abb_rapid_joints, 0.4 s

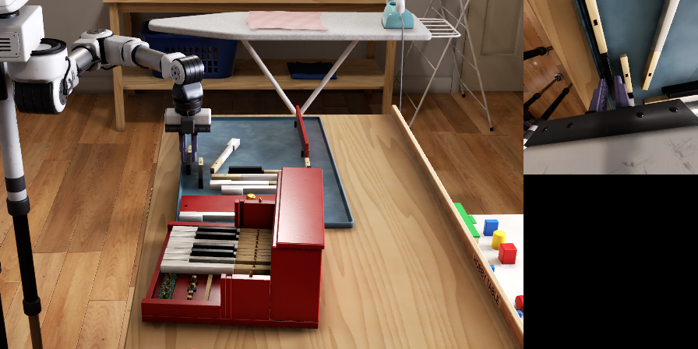R joints -82 90 86 134 87 93 38, 571 88 38, -1 0 -100, 100 0 -1, 14. Torso joints 600. Base. Camera 654 -1842 843, 5 91 -40, 100 -5 1
MoveAbsJ [-81.9,90.4,86.2,134.4,86.9,92.7,37.5], vmax, fine, tool0;
g_MoveTo 14.3;
Set_torso [599.6];
Set_base [0.0,0.0,0.0];

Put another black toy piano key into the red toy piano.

MoveAbsJ [-82.0,90.3,86.7,134.5,87.4,92.4,37.5], vmax, fine, tool0;
g_MoveTo 6.3;
